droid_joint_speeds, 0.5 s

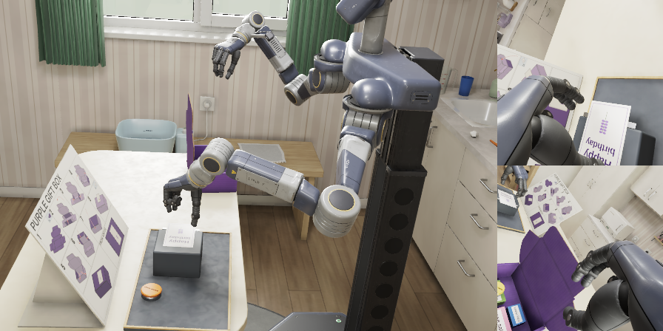R joints 78 67 -35 88 105 -101 -40, 420 -380 1177, 22 27 -94, 61 71 35, 34, tips 15 22 124, 23 71 125, 6 72 125, -10 40 65, -21 39 59. L joints 62 69 -76 88 83 -67 -33, 539 258 986, 7 6 -100, -64 77 -1, 76, tips 15 -1 125, 24 -92 125, 6 -92 125, -10 -40 66, -21 -39 60. Torso joints 609. Base. Camera 519 1554 1747, -10 -90 -43, -99 7 7

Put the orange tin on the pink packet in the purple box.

[0.00, 0.00, 0.00, 0.00, 0.00, 0.00, 0.00, 0.65, 0.000, 0.000, 0.000, 0.000, 0.000, 0.000, 0.000, 0.000, 0.000, 0.000, 0.000, 0.000, 0.000, 0.000, 0.000, -0.17, 0.09, 0.22, -1.02, 0.35, -0.21, -0.81, 0.21, 0.000, 0.000, 0.000, 0.000, 0.000, 0.000, 0.000, 0.000, 0.000, 0.000, 0.000, 0.000, 0.000, 0.000, 0.000, 0.000, 0.000, 0.000, 0.000]
